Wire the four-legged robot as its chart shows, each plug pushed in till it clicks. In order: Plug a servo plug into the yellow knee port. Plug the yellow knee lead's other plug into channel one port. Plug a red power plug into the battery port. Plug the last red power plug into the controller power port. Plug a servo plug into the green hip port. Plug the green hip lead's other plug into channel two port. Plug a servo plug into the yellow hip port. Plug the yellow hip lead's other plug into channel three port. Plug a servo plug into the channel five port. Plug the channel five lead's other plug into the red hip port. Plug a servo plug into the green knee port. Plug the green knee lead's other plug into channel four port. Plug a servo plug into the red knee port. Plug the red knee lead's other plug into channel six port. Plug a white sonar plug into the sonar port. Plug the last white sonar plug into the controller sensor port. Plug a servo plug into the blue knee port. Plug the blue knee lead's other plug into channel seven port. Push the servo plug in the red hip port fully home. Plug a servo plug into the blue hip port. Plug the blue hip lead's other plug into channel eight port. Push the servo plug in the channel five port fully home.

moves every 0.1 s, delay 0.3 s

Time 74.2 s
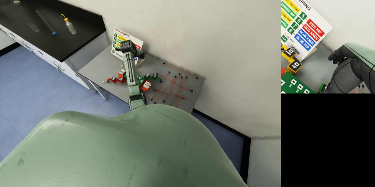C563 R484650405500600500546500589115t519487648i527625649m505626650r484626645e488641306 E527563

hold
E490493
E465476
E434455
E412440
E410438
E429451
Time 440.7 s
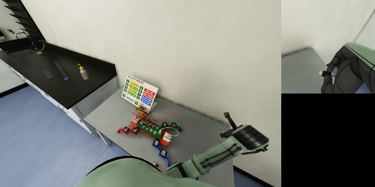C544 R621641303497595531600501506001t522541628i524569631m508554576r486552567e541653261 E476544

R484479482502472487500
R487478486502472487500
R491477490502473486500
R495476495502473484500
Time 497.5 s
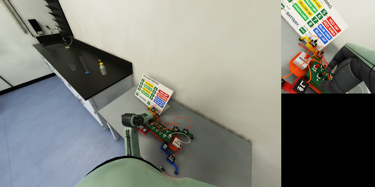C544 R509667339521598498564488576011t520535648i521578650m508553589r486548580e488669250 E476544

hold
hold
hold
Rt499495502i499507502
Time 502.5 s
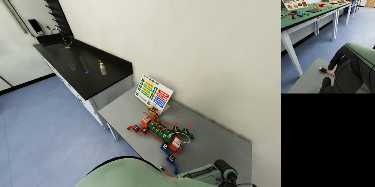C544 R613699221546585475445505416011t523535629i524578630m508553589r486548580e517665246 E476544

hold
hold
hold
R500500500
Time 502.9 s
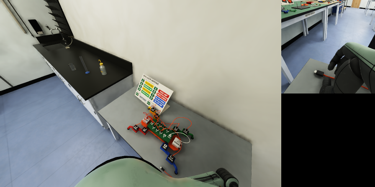C544 R610709214540587470436503423011t523535629i524578630m508553589r486548580e519665245 E476544

hold
R501503495
R505507487500501500500
R507512484
R506517485500502500500
R503518490
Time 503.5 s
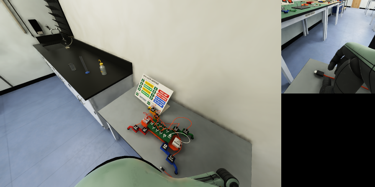C544 R610709213540587470436503423011t523535629i524578630m508553589r486548580e519665244 E476544

R501514496
R499508500
hold
hold
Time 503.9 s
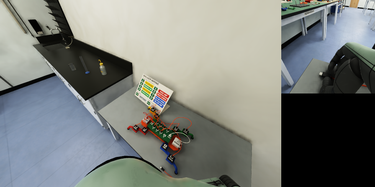C544 R612716207539587469434503425011t523535629i524578630m508553589r486548580e522664243 E476544

Rt499502500i499499501
Rt499505500i500496501
hold
R500502501t500503500i500495500
Ri500495500
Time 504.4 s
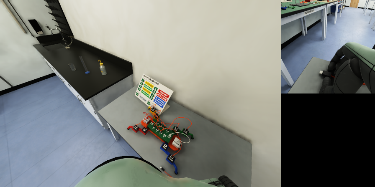C544 R612718207539587469434503425011t523535629i524578630m508553589r486548580e522664243 E476544

Ri500495500
Rt500501500i500495500
Rt500502500i500495500
Rt500499500i500499500
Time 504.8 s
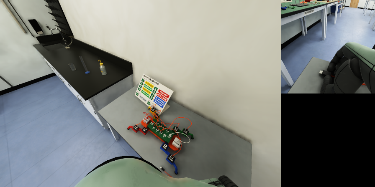C544 R612718207539587469434503425003t522540629i524573630m508553589r486548580e522664243 E476544

Rt501503498i501497498m500500499r500500499
Rt501506496i501494496m500500496r500500496
Rt501509496i502491496
Rm500500496r500500496
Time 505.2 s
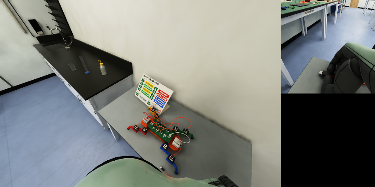C544 R612718207539587469434503425001t522541629i524570631m508553589r486548580e522664243 E476544

R500500500t501509497m500500496r500500497
Ri501491496m500500496r500500497
R500500500t501508497i501492496m500500496r500501497
Rt501506498i501493497m500500496r500501497
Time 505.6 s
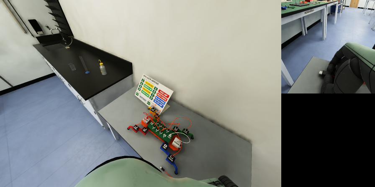C544 R612718207539587469434503425000t522542627i525569630m508553585r486548576e522664243 E476544

Ri501494497m500500496r500501497
Rt500503499i500496498m500500497r500501497
R500500500m500501497r500501497
R500498500r500501498
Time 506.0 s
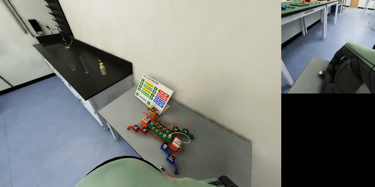C544 R612718207539587469434503425000t522542628i525569630m508553580r486549572e522664243 E476544

R500489501r500501498
R499477501t501503499r500501499
R494464505500499499500r500501500
R489456510499497497500m500500501r500500501
